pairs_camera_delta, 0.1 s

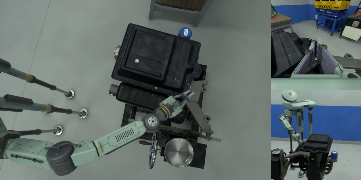R 254 19 866, 78 -49 38, 57 81 -13, 4. Camera 1885, 0 -17 -99

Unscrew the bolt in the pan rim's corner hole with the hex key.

position x=-1 y=-2 z=+2 rotation rx=-0.4 ry=+2.4 rz=+17.2 grip=-4
